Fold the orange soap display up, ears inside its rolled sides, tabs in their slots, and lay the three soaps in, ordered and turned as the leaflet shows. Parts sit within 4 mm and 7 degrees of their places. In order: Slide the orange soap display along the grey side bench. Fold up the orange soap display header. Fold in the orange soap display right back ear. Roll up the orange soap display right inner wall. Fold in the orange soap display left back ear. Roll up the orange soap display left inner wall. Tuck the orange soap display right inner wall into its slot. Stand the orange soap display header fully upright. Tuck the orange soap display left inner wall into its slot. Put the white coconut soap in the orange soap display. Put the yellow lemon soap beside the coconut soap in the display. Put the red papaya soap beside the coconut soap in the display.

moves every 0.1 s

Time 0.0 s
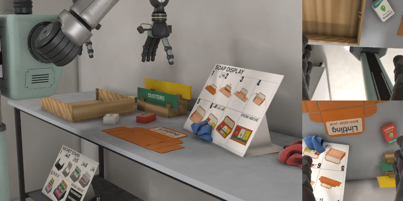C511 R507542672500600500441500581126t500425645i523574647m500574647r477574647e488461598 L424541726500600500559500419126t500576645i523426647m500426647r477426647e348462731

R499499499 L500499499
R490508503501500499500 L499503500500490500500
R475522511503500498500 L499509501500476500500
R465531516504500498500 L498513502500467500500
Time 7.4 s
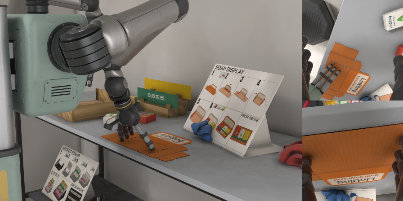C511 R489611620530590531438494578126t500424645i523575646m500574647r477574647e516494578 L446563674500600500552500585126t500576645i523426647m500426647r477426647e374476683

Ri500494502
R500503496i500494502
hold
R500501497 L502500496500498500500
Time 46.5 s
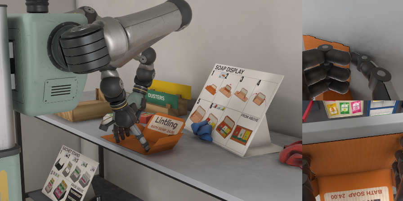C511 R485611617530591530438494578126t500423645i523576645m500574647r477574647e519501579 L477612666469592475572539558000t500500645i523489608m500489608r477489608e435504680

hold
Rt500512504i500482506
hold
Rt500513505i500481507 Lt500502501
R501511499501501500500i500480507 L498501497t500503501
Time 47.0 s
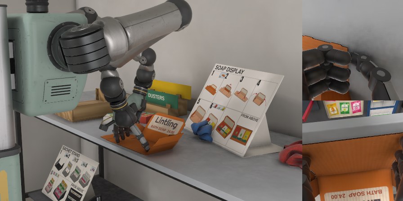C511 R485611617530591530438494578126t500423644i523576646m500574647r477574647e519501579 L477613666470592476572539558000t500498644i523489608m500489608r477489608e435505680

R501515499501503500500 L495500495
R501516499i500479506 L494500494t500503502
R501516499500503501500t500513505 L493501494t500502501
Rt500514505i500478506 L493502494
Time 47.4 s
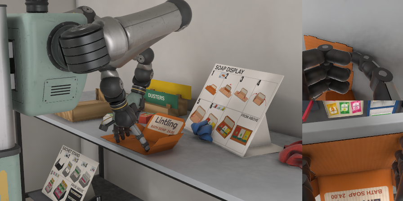C511 R485611617530590530438494578126t500423644i523576646m500574647r477574647e519501579 L476612665470592476572538558000t500503646i523489608m500489608r477489608e433504681

Lt500499500
Rt500515505i500477507 Lt500497500
hold
Ri500476507 Lt500496499
Rt500515505 L496503496t500495499
Rt500516505i500475507 L496500496500500502500t500494498
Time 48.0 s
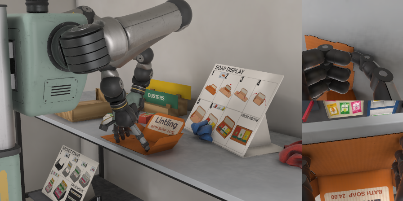C511 R485611617530591530438494578126t500423644i523577646m500574647r477574647e519501579 L475611665470593476572538558000t500504647i523489608m500489608r477489608e432503682

L496498496501500503500t500493498
Ri500474507 L497497496t500491497
Ri500473507 L497496496501501502500t500490496
Rt500517505 L498494496502501503500
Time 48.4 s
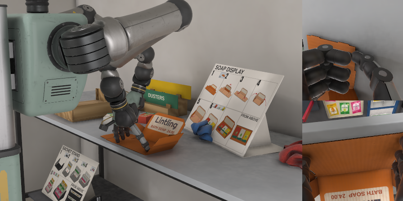C511 R485611617530591530438494578126t500423644i523576646m500574647r477574647e519501579 L475610664468593479571538559000t500506648i523489608m500489608r477489608e433502681

Rt500517506i500472507 L498494496502500503500t500488495
Rt500518506 L498494496501500503500
L498494495501500503500t500487494
Rt500519506i500471507 L498494495502500503500t500486494
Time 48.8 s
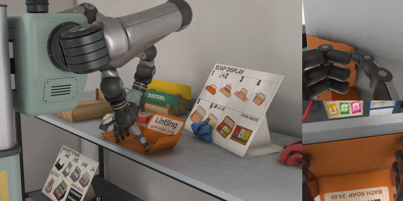C511 R485611617530591530438494578126t500422644i523576646m500574647r477574647e519501579 L475607664466592482570538561000t500506649i523489608m500489608r477489608e435501679

L498494495t500486493
Ri500470508 L498494494501501503500t500485492
Rt500520507 L498493494502501504500t500484492
Ri500469508 L499492493502500504500t500484491
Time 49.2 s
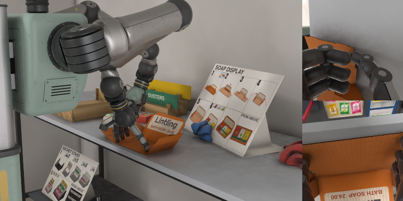C511 R485611617529591530438494578126t500423644i523576646m500574647r477574647e519501579 L476604663463592486569537562000t500505648i523489608m500489608r477489608e438499676

L499492493502500503500t500483490
R501516499t500520507i500468508 L500492492502500503500t500483490
Rt500521507 L500492492502500504500t500482489
Ri500467508 L500492491502500504500t500482489
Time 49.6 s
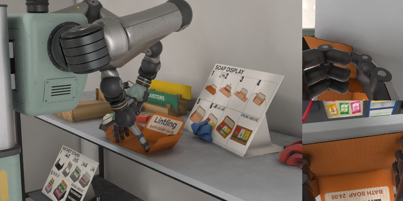C511 R485611617529591530438494578126t500423645i523576646m500574647r477574647e519501579 L477601662460591489568537564000t500501646i523489608m500489608r477489608e441497673

Ri500467508 L501493491503500504500t500486491e513494485
Rt500521506i500466508 L505492494503500503500t500504503e514491482
L505494497502500502500t500511507e510494487
Rt500522506i500465508 L502498499t500512507
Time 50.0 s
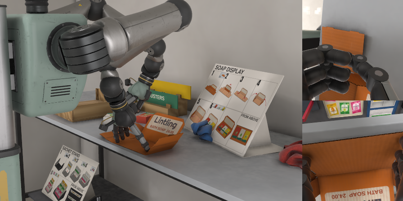C511 R485611617530591530438494578126t500423645i523576646m500574647r477574647e519501579 L478598659456590493566537565000t500494642i523489608m500489608r477489608e445494667

hold
Ri500464508
hold
Ri500463508
Rt500523507
Ri500462508 L501500501
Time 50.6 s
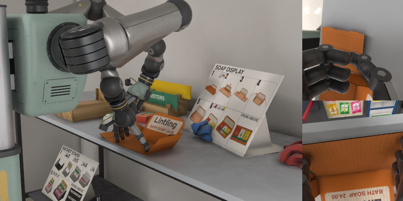C511 R485611617530591530438494578126t500423644i523576646m500574647r477574647e519501579 L478598659456590493566537565000t500500645i523489608m500489608r477489608e445494667

L501500502
Ri500461508 L500500501
hold
Rt500524507i500460508
L501502502
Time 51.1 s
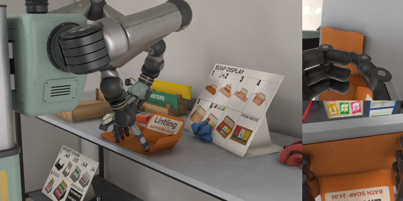C511 R485611617530591530438494578126t500423644i523576646m500574647r477574647e519501579 L478598659456590493566537565000t500500645i523489608m500489608r477489608e445494667

Ri500459508 L502507508498500499500
L501512514495499496500
Rt500525507i500459507 L499515516491499493500
Ri500458507 L496517514489499492500
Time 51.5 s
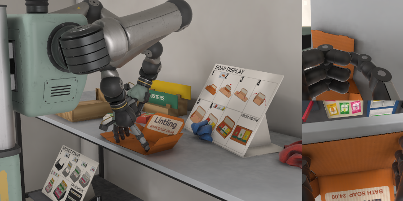C511 R485611617530591530438494578126t500423644i523576646m500574647r477574647e519501579 L478604665463591484568539562000t500500645i523489608m500489608r477489608e441497673

L495517509490499492500
L495517504492500493500e480515520
Rt500526507i500458507 L498516502e489517513
L499514500e497514506
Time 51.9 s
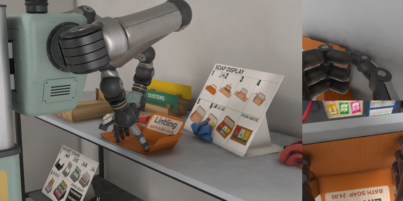C511 R485611617530591530439494579126t500423644i523574646m500574647r477574647e519501579 L476611667470592475571539559000t500500645i523489608m500489608r477489608e434503681

L498508497
Rt500526507 L495503495
Ri500458507 L494500494
L494499494
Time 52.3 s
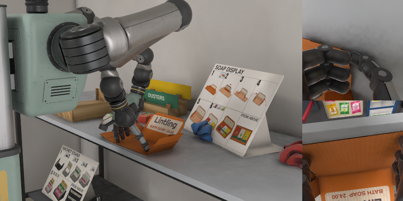C511 R485611617530591530439494579126t500424645i523574646m500574647r477574647e519501579 L475612665470592476571538559000t500502646i523489608m500489608r477489608e432505682

L495498495500500501500
L496498496501500502500t500496499
Rt500527507 L500496498
L501495499502500501500t500499500
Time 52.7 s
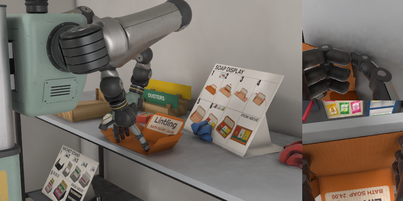C511 R485611617530591530439494579126t500424645i523575646m500574647r477574647e519501579 L473611664469592477571539559000t500500645i523489608m500489608r477489608e432504682

L501495499502500502500
L501494499502500502500
Ri500457507 L501494498502500502500
L501494498502500502500
